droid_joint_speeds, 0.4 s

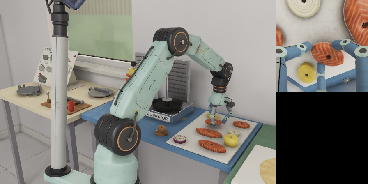R joints 24 28 85 5 57 -134, 491 -223 44, 1 0 -100, -29 96 0, 48, tips 0 -30 145, 29 14 146, -30 15 146. Torso joints 194. Base. Camera -677 -420 580, 84 45 -32, 46 -89 -2

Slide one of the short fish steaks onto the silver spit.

[-0.22, -0.23, -0.12, -0.04, 0.33, 0.53, 0.77, 0.000, 0.000, 0.000, 0.000, 0.000, 0.000, 0.000, 0.000, 0.000, 0.000, 0.000, 0.000, 0.000]
